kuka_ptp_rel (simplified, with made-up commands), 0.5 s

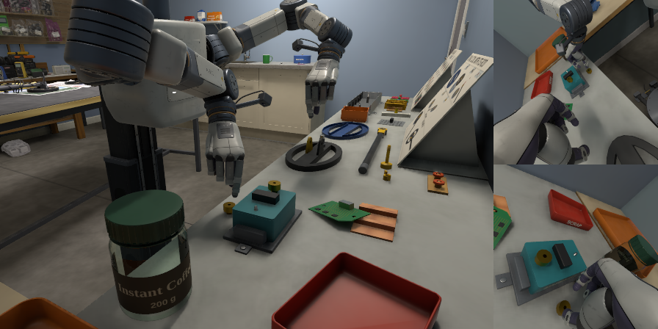R joints 100 38 -114 138 66 -105 153, 388 -188 67, -1 1 -100, 61 -79 -1, 19, tips 15 23 124, 15 71 125, 6 43 73, -10 40 66, -21 39 58. L joints 126 47 -127 110 -41 48 127, 463 124 180, 0 0 -100, 0 100 0, 20, tips 15 -22 124, 15 -71 126, 6 -44 74, -10 -40 66, -22 -39 60. Torso joints 730. Camera 708 -724 354, -44 82 -35, 88 47 -1

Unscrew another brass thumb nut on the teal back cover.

R: PTP_REL {A1 15.23, A2 -13.20, A3 -10.10, A4 -20.90, A5 30.46, A6 7.87, A7 16.88}
R: GRIP(19.3)
L: PTP_REL {A1 0.14, A2 -0.08, A3 0.00, A4 0.12, A5 -0.03, A6 -0.06, A7 0.19}
L: GRIP(19.9)
